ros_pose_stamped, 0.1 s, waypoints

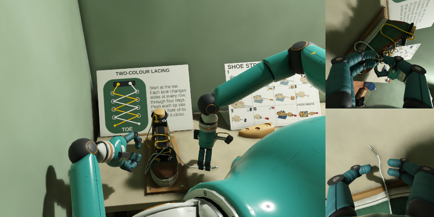R 467 -159 24, 1 0 -100, -68 73 -1, 32, tips 0 -25 129, 12 24 130, -12 24 130. L 546 62 118, 37 -78 -50, 27 -43 86, 13, tips 0 16 130, 12 -15 131, -12 -14 131. Base. Camera -125 320 613, 79 -42 -44, -49 -87 -5
right_pose: {position: {x: 0.4674, y: -0.1590, z: 0.0241}, orientation: {x: -0.365, y: 0.931, z: -0.004, w: 0.005}}
right_gripper: {position: 0.0318}
right_thumb: {thumb_x: 0.0000, thumb_y: -0.0253, thumb_z: 0.1294}
right_index: {index_x: 0.0115, index_y: 0.0237, index_z: 0.1304}
right_middle: {middle_x: -0.0115, middle_y: 0.0237, middle_z: 0.1305}
left_pose: {position: {x: 0.5456, y: 0.0616, z: 0.1179}, orientation: {x: 0.839, y: 0.218, z: 0.096, w: 0.489}}
left_gripper: {position: 0.0129}
left_thumb: {thumb_x: 0.0000, thumb_y: 0.0156, thumb_z: 0.1298}
left_index: {index_x: 0.0115, index_y: -0.0145, index_z: 0.1305}
left_middle: {middle_x: -0.0115, middle_y: -0.0142, middle_z: 0.1306}
base: {forward: 0.0000, left: 0.0000, turn_left: 0.000}

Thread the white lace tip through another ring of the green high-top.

right_pose: {position: {x: 0.4630, y: -0.1669, z: 0.0182}, orientation: {x: -0.360, y: 0.933, z: -0.004, w: 0.006}}
right_gripper: {position: 0.0319}
right_thumb: {thumb_x: 0.0000, thumb_y: -0.0254, thumb_z: 0.1302}
right_middle: {middle_x: -0.0115, middle_y: 0.0228, middle_z: 0.1303}
left_pose: {position: {x: 0.5454, y: 0.0617, z: 0.1185}, orientation: {x: 0.841, y: 0.214, z: 0.096, w: 0.488}}
left_gripper: {position: 0.0132}
left_thumb: {thumb_x: 0.0000, thumb_y: 0.0154, thumb_z: 0.1297}
left_index: {index_x: 0.0115, index_y: -0.0137, index_z: 0.1305}
left_middle: {middle_x: -0.0115, middle_y: -0.0146, middle_z: 0.1303}
base: {forward: -0.0003, left: -0.0001, turn_left: 0.000}
